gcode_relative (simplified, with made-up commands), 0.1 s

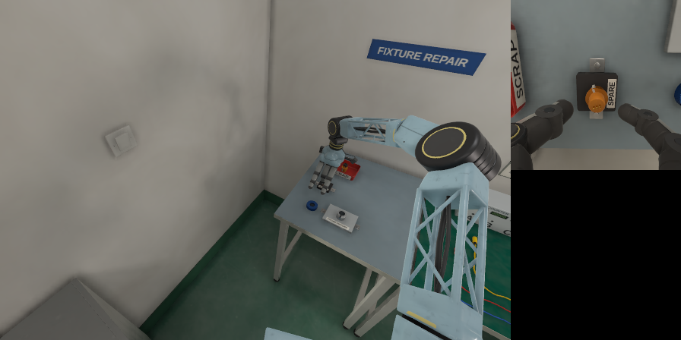R 889 69 74, 0 -1 -100, -92 39 0, 54, tips 0 -40 176, 30 125 157, 0 38 178, -30 124 157. Camera 22 223 837, 72 17 -67, 23 -97 0

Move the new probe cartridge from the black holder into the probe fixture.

G91 G1 X-0.3 Y-0.5 Z-4.7 A0.0 B0.0 C0.3 S33.0
M100 (thumb) 0.0 3.4 0.1
M100 (middle) 0.0 -3.7 0.0
